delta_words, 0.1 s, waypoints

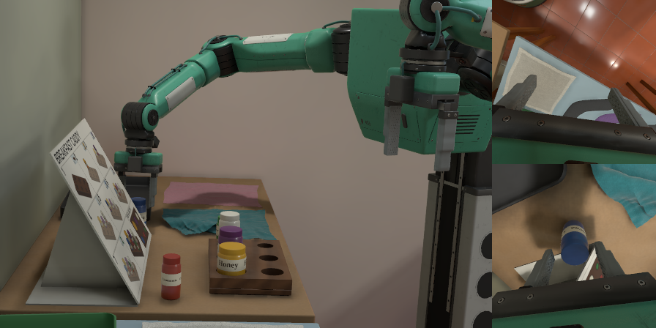R -248 468 1858, 0 99 -11, 100 -1 -10, 63. L 254 190 1103, 0 100 0, 42 0 -91, 110. Base. Camera 547, 1 19 98, 100 -4 0

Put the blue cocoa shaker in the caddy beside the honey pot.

R down 16 near 1 tipnear 2 L near 1 B500500501
